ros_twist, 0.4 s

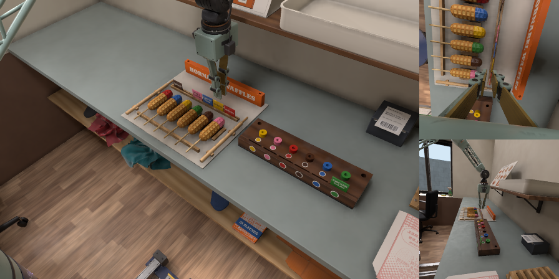R 924 12 902, 0 -1 -100, 100 1 0, 15. Camera 252 -576 1622, 48 47 -74, 65 -76 -7

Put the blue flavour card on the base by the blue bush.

twist: {linear: {x: 0.022, y: 0.156, z: -0.050}, angular: {x: 0.00, y: 0.00, z: 0.00}}
gripper: {position: 0.015}
